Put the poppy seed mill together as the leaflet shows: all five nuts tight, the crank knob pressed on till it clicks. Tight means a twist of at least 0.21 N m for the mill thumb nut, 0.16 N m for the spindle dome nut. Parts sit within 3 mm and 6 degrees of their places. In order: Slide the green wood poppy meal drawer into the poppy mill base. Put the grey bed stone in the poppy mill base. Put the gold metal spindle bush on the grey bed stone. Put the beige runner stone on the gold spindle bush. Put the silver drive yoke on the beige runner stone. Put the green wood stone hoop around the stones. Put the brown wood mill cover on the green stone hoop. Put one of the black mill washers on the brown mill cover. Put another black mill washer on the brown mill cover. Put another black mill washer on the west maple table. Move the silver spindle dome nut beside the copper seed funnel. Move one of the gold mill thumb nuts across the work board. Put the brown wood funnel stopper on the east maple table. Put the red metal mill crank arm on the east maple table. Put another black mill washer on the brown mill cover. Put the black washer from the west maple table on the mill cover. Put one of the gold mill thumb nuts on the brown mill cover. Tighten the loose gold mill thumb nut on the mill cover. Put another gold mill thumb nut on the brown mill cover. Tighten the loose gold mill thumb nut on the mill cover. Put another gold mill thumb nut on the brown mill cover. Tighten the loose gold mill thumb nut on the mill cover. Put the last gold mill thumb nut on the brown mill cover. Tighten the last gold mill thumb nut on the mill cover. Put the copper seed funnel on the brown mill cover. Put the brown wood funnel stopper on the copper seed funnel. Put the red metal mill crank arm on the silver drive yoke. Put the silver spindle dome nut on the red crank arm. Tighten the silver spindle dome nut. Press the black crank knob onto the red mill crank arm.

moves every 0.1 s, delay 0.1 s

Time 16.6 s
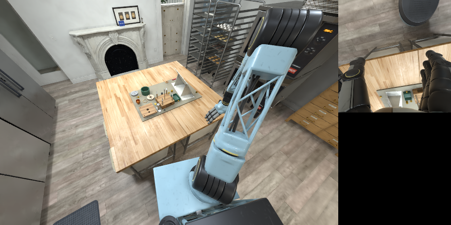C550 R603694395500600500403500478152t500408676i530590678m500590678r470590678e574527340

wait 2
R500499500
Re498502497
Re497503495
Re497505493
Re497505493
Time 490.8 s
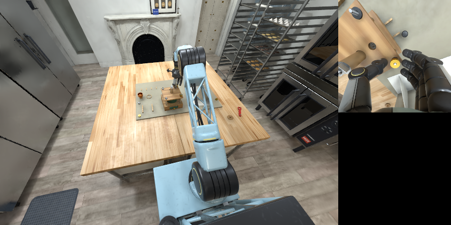C550 R518675486500600500533500594036t500470676i530528678m500529678r470529678e525564379

R501500500500453501500
R501500500500454501500
R501500500500454500500
R500499500500453500500
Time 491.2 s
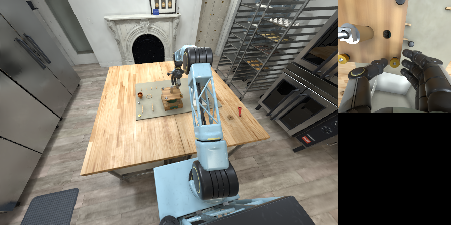C550 R518676485500600500465500594036t500470676i530528678m500529678r470529678e532563379

R500500500500453500500
R501500500500453500500
R501500500500454500500
R500500500500454500500
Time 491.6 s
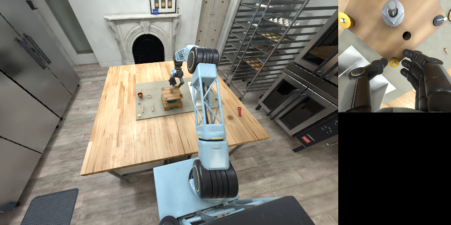C550 R518676485500600500413500549036t500470676i530528678m500529678r470529678e538564380

R500500500500453500500
R500500500500453501500
R501499500500454501500
R501500500501455500500
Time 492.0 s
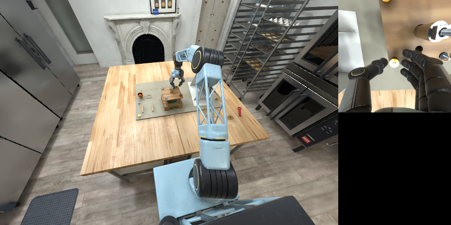C550 R518676485500600500402500482036t500469676i530528678m500529678r470529678e545565381

R500500500501455500500
R500500500500455500500
R500500500500456500500
R500501500500460500500
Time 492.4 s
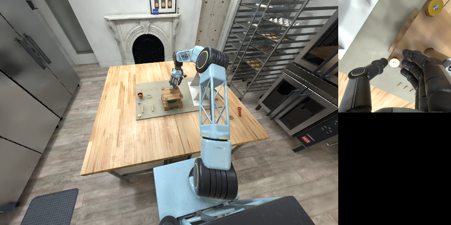C550 R518675486500600500434500425036t500469676i530528678m500529678r470529678e550567382

R499500500500466500500
R500499500500479500500
hold
hold
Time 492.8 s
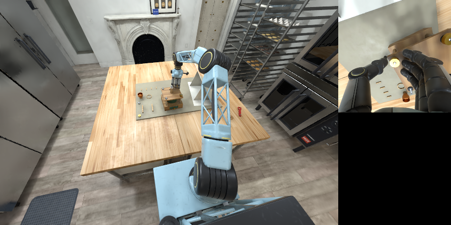C550 R518675486500600500477500403036t500469676i530528678m500529678r470529678e554569382

R499500500
R499500500500500500500
R500500500
Rt500504500i500497500m500497500r500497500
Rt500506500i500495500m500494500r500494500
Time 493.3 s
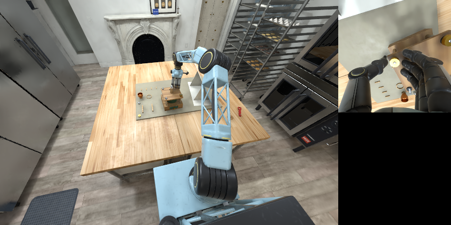C550 R518675486500600500478500402036t500469676i530528678m500529678r470529678e554569382

R500500500500501500500i500495500
Rt500506500i500495500m500494500r500494500
R500500500500501500500t500502499i500499499m500499499r500499499
R500500500500502500500t500506498i500497499m500497499r500497499
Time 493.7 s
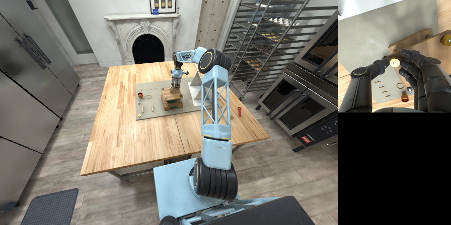C550 R518675486500600500477500403025t500475676i530523678m500523678r470523678e554569382

R500500500500505500500t500509496i500496498m500495498r500496498
R500500499500509500500t500511496i500495499m500493498r500495499
R500499499500515500500
R500499499500521500500
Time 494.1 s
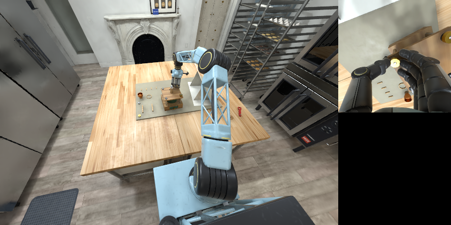C550 R518676486500600500470500405022t500478675i530519677m500523678r470519677e553569382

R500499499500529500500i500498500m500493498r500498500
R499499499500538500500
R499499499500544500500t500510497m500492498
R499499499500546500500
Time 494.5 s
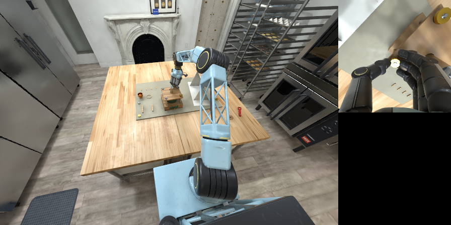C550 R518676486500600500434500425022t500478675i530517676m500523678r470516677e550568382

R499499499500546500500t500509497
R498499499500546500500t500508498
R498499499500547500500t500507498i500501500m500493498r500501500
R498499499500547500500t500506498
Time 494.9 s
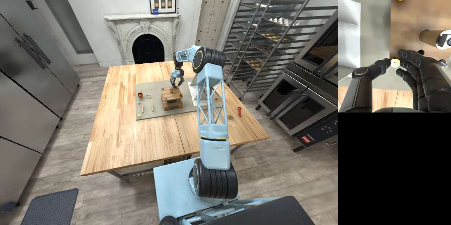C550 R519676486500600500402500482021t500478675i530516676m500523678r470516677e544565381

R498500499500546500500t500506498i500502500m500495499r500502500
R498500500500546500500t500505499i500502501
R498500500500546500500
R498500500500547500500t500506498
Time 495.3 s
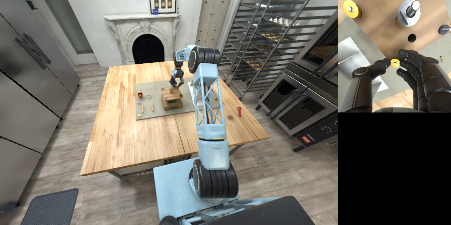C550 R519676486500600500413500548022t500477676i530518677m500523678r470517677e538564380

R498500499499547500500
R498500499499546500500t500506498m500496499
R498500500500546500500r500501501
R498500500500546500500
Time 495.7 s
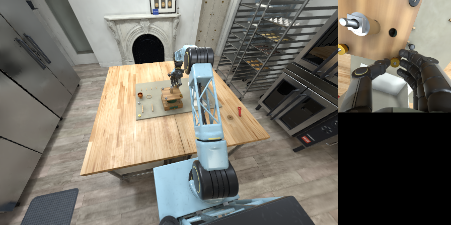C550 R519676485500600500463501593022t500477676i530519677m500523678r470518677e532564379

R498500500500547500500
R498500500500547500500
R498500500500546500500t500504499
R498500500500546500500
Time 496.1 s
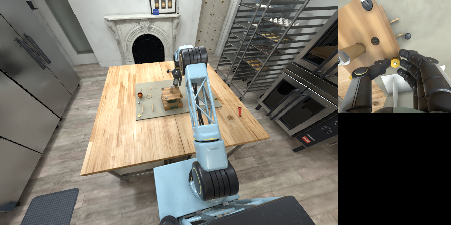C550 R518676485500600500530500595022t500478676i530519677m500523678r470519678e525564379

R499500500500546500500t500503499i500501500m500495499
R499500500500546500500t500502499m500496499r500501500
R499501500500546500500
R499501500500546500500
